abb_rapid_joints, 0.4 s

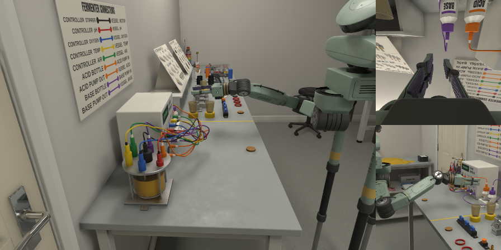R joints 100 78 -73 121 37 -40 -134, 770 -319 196, 98 -18 -11, 18 98 -1, 24. Torso joints 598. Base. Camera 691 969 528, 9 -92 -37, -100 -8 -4
MoveAbsJ [99.6,77.6,-73.3,121.5,37.1,-40.2,-133.9], vmax, fine, tool0;
g_MoveTo 24.1;
Set_torso [598.2];
Set_base [0.0,0.0,0.0];

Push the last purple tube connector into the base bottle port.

MoveAbsJ [110.3,84.2,-70.1,125.2,50.9,-36.3,-137.6], vmax, fine, tool0;
Set_base [-0.1,0.0,0.0];
